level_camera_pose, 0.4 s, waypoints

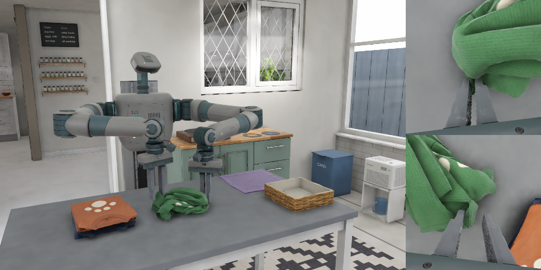R -179 448 1155, 0 100 0, -73 0 -68, 32. L 5 498 1230, 0 100 -1, -97 1 23, 8. Base. Camera 517, 0 19 98, 100 1 0
R455612539500600500427500432032 L501625557500600499403501523008 B500500500

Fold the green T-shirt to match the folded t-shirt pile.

R455612539500600500427500432021 L501625557501600500403501523007
